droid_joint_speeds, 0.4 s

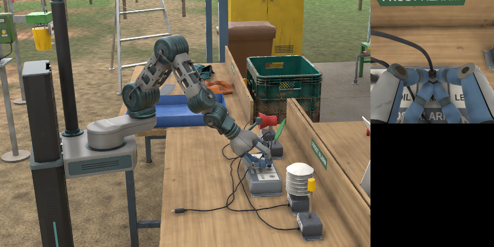R joints -20 77 34 116 -29 -4 99, 610 -249 80, 67 -15 -73, -66 -56 -50, 11, tips 0 -19 156, 21 0 156, 0 12 153, -9 0 152. Torso joints 586. Base. Camera -72 -1852 847, 22 92 -33, 97 -25 -4

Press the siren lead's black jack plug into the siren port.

[0.01, -0.01, 0.05, -0.01, 0.00, -0.04, -0.02, 1.00, 0.000, 0.011, -0.006, -0.012, -0.003, -0.007, 0.000, -0.015, -0.008, 0.015, 0.000, -0.008, 0.000, 0.000, 0.000, 0.000]
